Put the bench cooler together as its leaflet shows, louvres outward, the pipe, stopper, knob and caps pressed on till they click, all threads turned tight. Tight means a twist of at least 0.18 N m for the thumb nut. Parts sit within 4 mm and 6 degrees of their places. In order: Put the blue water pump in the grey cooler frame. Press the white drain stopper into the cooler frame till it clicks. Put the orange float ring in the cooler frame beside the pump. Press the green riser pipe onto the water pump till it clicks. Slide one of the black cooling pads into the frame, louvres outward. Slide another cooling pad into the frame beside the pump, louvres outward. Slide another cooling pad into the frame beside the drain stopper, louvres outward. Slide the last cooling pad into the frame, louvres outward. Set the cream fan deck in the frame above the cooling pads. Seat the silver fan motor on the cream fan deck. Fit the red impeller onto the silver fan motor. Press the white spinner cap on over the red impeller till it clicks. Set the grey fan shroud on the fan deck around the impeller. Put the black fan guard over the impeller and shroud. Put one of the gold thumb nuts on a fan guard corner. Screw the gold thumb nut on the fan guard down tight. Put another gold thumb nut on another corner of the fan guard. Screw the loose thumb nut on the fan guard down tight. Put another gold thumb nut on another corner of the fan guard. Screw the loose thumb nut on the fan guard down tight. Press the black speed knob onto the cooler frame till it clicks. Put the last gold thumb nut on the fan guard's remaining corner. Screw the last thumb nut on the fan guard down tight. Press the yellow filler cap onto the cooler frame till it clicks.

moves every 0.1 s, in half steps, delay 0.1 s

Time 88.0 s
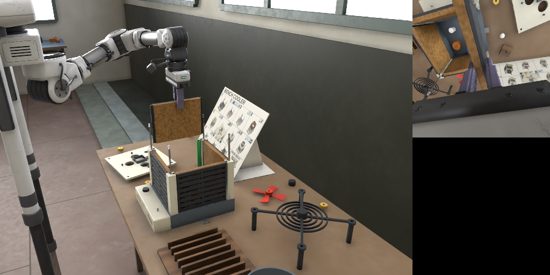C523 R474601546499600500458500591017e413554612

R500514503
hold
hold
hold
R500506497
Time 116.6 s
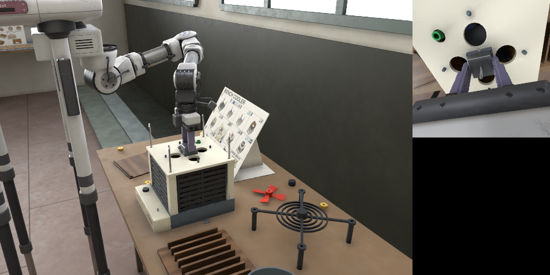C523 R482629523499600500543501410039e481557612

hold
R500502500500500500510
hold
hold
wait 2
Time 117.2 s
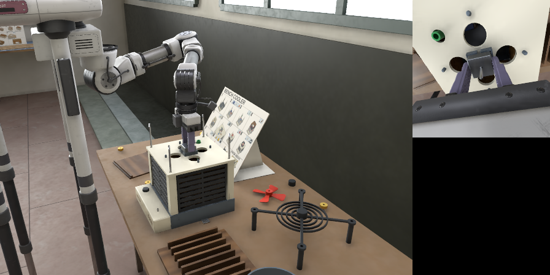C523 R482629523499600500543501410049e481557612

hold
R500492500
R500480500
R500462500
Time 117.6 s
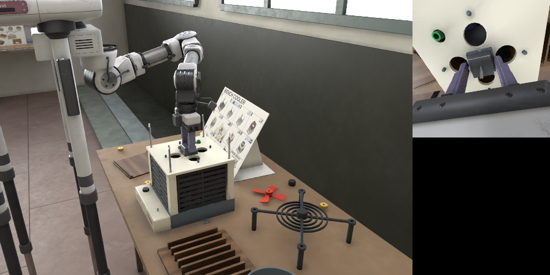C523 R482627523499600500543501410049e480556613

R500444500
R505444503
R513460507
R533484512
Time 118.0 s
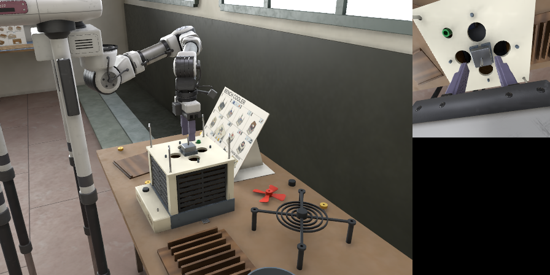C523 R483617524499600500543500410049e478552614

R556504522
R579520532
R594528538500502500500e497534522
R601536540500504500500
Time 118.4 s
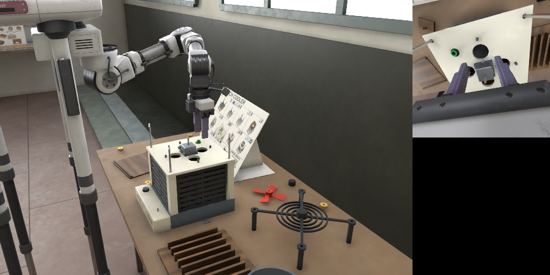C523 R498620530499600500542500409049e477555617

R602542536500508500500
R602550529499510498497
R599556519500512497500
R595566507500512497500
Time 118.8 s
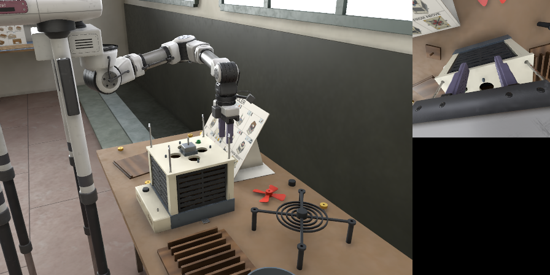C523 R519630536498600499536500407049e479563616

R590574495500512497500
R587580490499510498500
R584582487499510498500
R584584487
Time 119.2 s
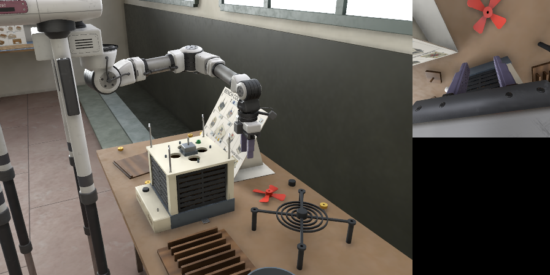C523 R536646535498600499529500404046e486573608

R583584486500504497500
R573580489502502499497
R557574491
R536562494
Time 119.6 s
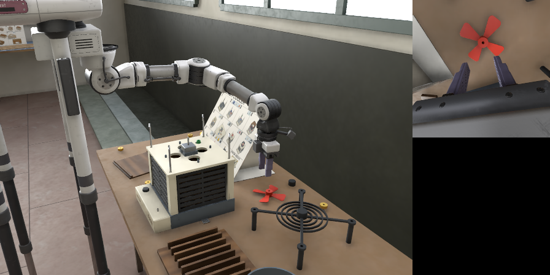C523 R551662533497600500528500404044e491583596

R516546495
R503528498
hold
hold
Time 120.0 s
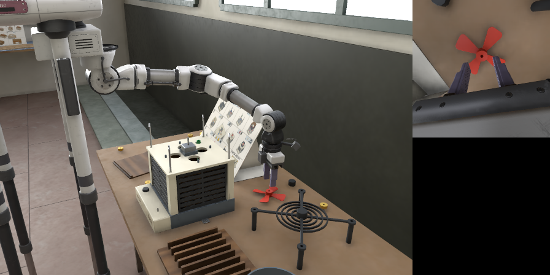C523 R553669532498600500528500404043e492587593

hold
hold
R502510499
R500522497499498498500
R499538498
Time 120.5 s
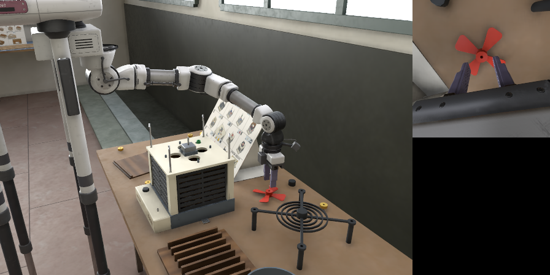C523 R553671532499600499528500404043e492588593

R500544500
R500540500
R500530500
R500516500
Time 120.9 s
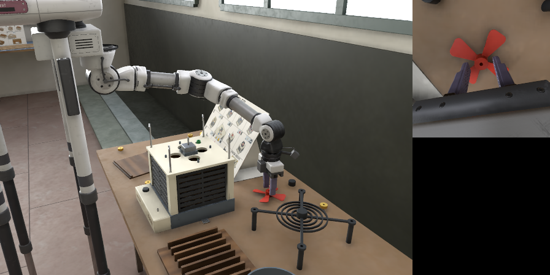C523 R553679532499600499529499404043e491592592

hold
hold
R500500500500500500471
hold
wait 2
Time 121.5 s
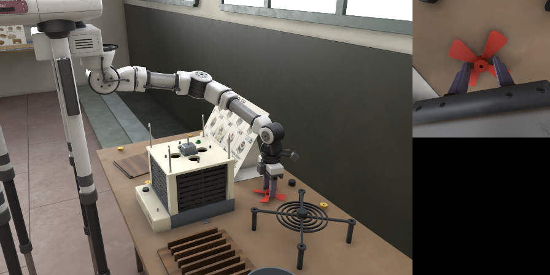C523 R553680532499600499529499404043e491592592

hold
hold
R500496500
R500486500
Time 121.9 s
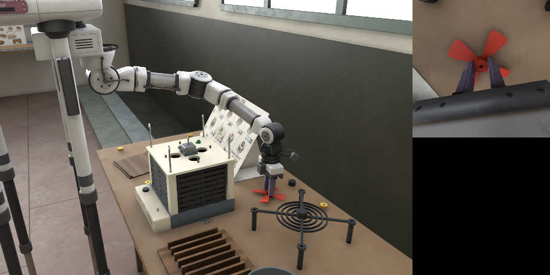C523 R553680532499600499529499404025e491592592

R500472500500502500500
R500446500500506500500
R497422500500510500500
R493402501501516502500
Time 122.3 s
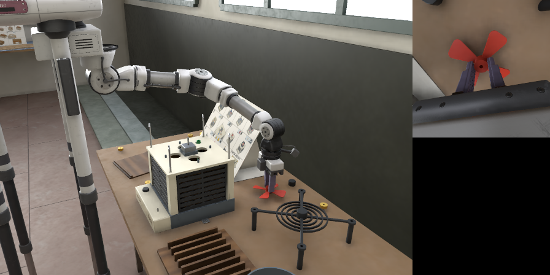C523 R553672532499600499526499403025e492587594

R488392501501520502500
R483388501500522500500
R476390501498524501500
R464396503500526503500
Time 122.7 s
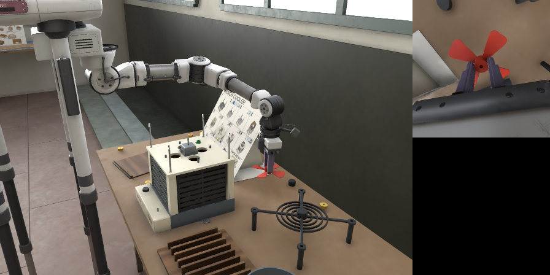C523 R550650532500600499512499401025e490574599

R451404503501528502500e484454531
R438420503500526500500
R427436504500524500500
R415446506500524503500
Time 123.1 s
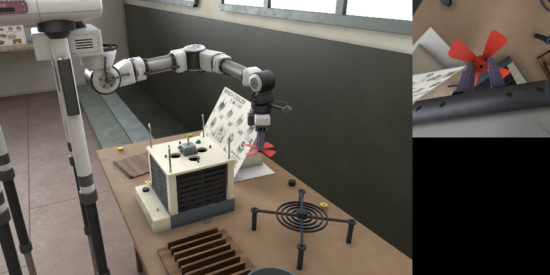C523 R540631533500600499493499400025e486565607

R404448504500526503500
R400448505501524502500
R400446502501522502500
R401448497500520503500
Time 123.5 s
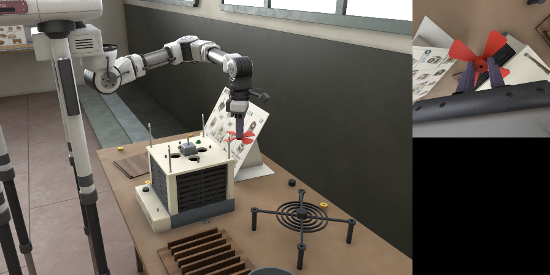C523 R520620534500600500476500403025e479558615

R399452488500516503500
R397462476
R399470465500504500500
R404482459e506484485
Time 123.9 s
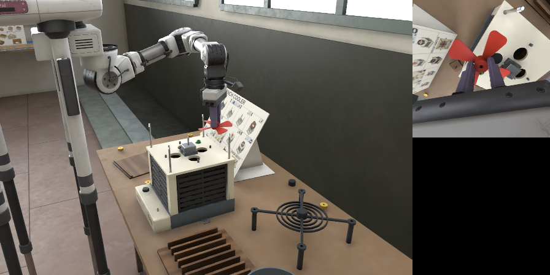C523 R500610532500600500467500406025e475552618

R412492460
R434504468
R457510478
R477518487
